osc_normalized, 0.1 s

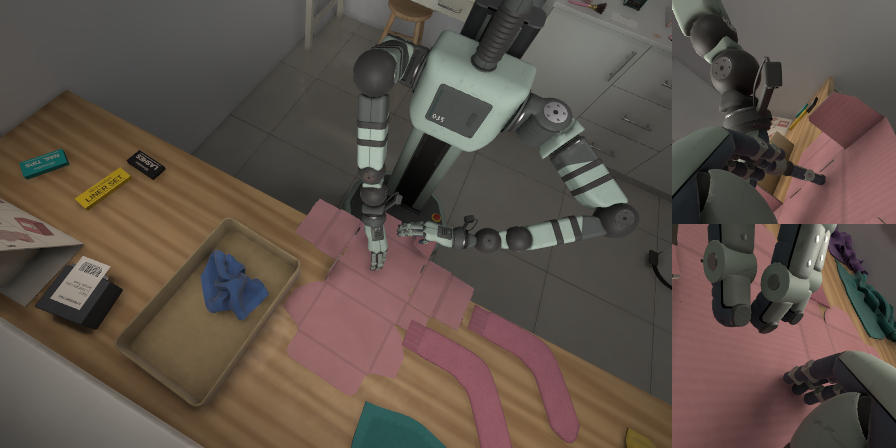R 481 -25 754, 0 0 -100, 76 65 0, 81, tips 12 -10 103, 18 89 104, 3 90 105, -11 90 102. L 403 51 800, 15 -54 -83, -21 80 -56, 81, tips 13 7 103, 18 -88 105, 3 -89 105, -11 -90 103. Base. Camera 915 -48 1664, -44 -11 -89, -45 88 11

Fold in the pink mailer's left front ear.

[0.000, 0.000, 0.000, 0.000, 0.000, 0.000, -1.00, 0.000, 0.000, 0.000, 0.000, 0.000, 0.000, 0.000, 0.000, 0.000, 0.000, 0.000, 0.000, 0.001, 0.021, 0.031, -0.022, -0.008, 0.003, -1.00, 0.000, 0.000, 0.000, 0.000, 0.000, 0.000, 0.000, 0.000, 0.000, 0.000, 0.000, 0.000, 0.000, 0.000, 0.000]
